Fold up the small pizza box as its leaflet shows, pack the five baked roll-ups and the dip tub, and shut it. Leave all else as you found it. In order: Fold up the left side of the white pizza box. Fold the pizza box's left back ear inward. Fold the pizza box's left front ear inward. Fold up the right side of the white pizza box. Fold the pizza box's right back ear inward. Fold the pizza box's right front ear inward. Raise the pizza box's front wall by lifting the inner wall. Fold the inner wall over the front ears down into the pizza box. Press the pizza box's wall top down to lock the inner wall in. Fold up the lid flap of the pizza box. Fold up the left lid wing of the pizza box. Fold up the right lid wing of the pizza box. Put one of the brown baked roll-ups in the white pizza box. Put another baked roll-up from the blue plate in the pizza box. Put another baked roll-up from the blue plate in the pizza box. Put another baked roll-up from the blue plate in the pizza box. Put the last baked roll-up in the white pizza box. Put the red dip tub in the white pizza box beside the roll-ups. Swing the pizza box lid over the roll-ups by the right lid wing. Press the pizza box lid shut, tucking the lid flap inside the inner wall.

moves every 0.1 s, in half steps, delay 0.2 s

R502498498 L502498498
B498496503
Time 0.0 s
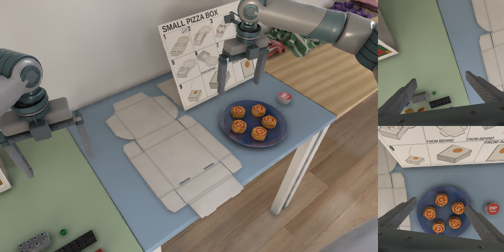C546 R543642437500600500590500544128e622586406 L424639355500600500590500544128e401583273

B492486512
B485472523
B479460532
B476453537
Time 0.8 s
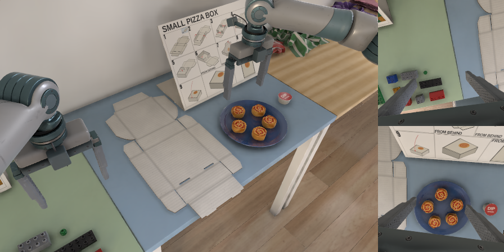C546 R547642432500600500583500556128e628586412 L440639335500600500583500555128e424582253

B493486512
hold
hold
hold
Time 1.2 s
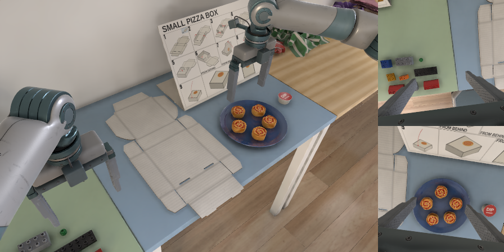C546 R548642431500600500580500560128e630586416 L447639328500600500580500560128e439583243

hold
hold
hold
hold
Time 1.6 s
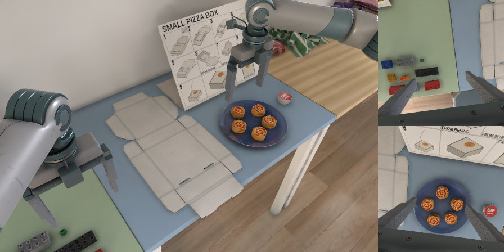C546 R547642431500600500580500560128e630586416 L446639327500600500580500560128e439583243

hold
hold
hold
R476508476493500509460 L510504509500500500472
R447516450487500518460 L517510519
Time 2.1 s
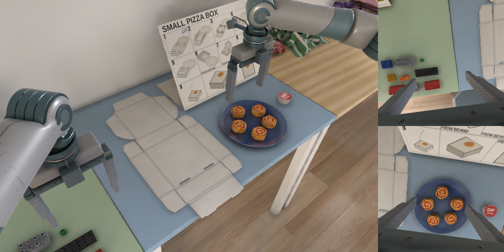C546 R547642431500600500580500560128e630586416 L446639327500600500580500560128e439583243

R421526428478500528460 L523516529
R410528417475500532460 L523516531
R405530412473500535460e484556501 L524518533502500500500
R404528410474500537460e484556499 L526518534
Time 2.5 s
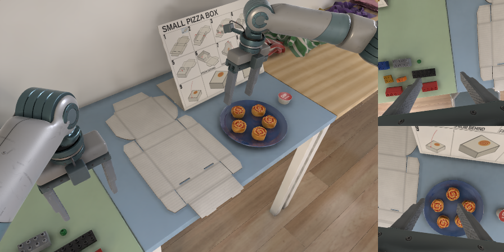C546 R539645424491599493579511560084e629590416 L448641330500600500580500560100e439583246

R402528411474500537460 L528520536502500498500
R405528412474502537484 L530522538
R410524417474502537500 L531522540
R419522424475500534500 L531522540502500500500
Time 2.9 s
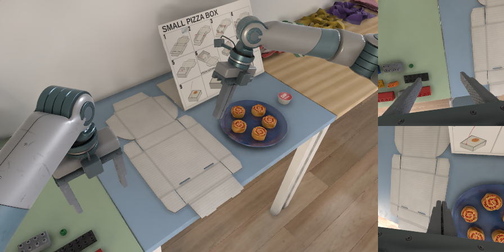C546 R522650408471593477574537556000e626600416 L453645337501600500580499560100e440585252

R431532434480500530500 L531520540
R445546448485500521500e482562487 L531522540502500500500
R466560467e488552488 L531522540
R483566483495500507500e492546489 L531522540502500498500
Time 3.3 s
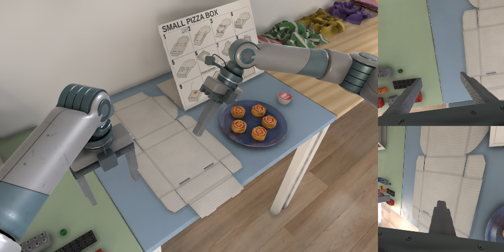C546 R506655394453581464564559549000e622612414 L458649344502600501580498560100e441587260

R495558493 L528522536
R499542494 L528524534
R489522484 L525528530502500500500e509512533
R478514467 L523528531e512510535
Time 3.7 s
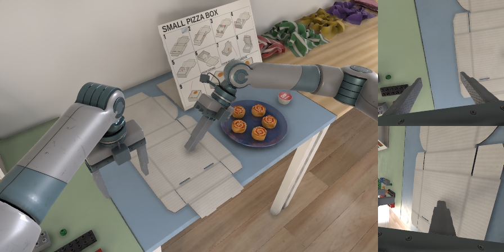C546 R501667390449576461561564546000e621621412 L463654351503600501580497560100e442589267

R468514451 L519528527
R462514443 L514528522502500500500
R462514441500500498500 L508524515
R463516447 L505526507
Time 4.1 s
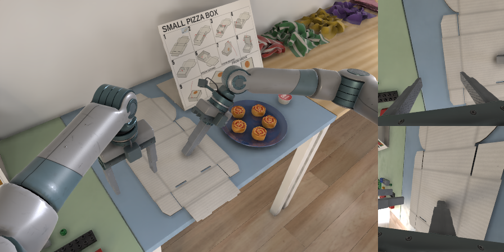C546 R498668386448576461561565546000e618622411 L467659357503600502580497560100e444591273

R477518461 L505526503
R489524480 L505524503
L502514502
hold
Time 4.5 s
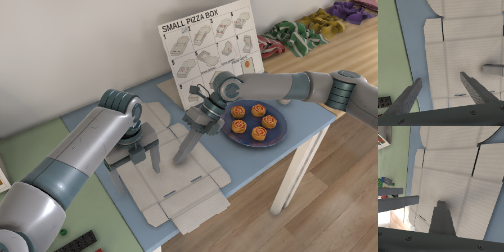C546 R493668378448576462561565546000e612623410 L469664359503600502580496560100e445593275

hold
hold
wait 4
L495502509500508500500
L491506518500512498500
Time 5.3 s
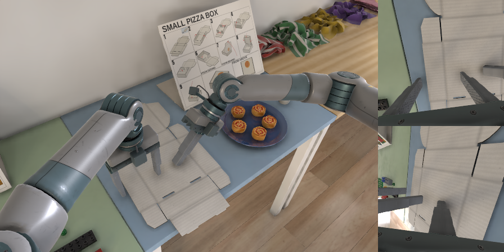C546 R492668378447576461560565546000e612623410 L469666359503600502580496560100e445594276

R498520490 L493518517500512498500
L495526509
L503524504
L507512505
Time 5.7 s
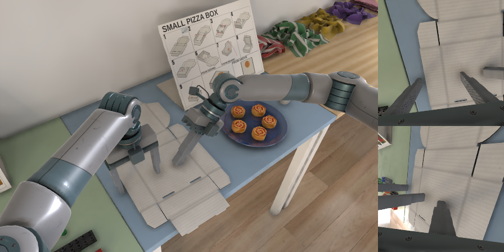C546 R492668378447576461560565546000e612623410 L468668362504600502583496555100e446595278

L516506510
L522504513
L522498513
L515490508502500498500
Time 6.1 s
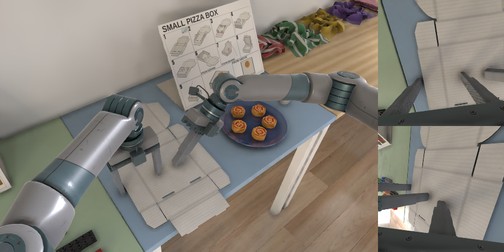C546 R492668378447576462560565546000e612623410 L469670363503600502583497555102e446597279

L513482508
L515472508
L522464513
L529458516503500495507e506478511
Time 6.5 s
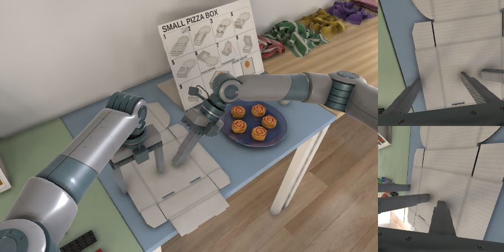C546 R492668378448576462561565546000e612623410 L470668364502600501583498555103e447596281

L536452522510500484500
L543450525518502473500
R499520492 L543460525521502468500
L538474522521502468500
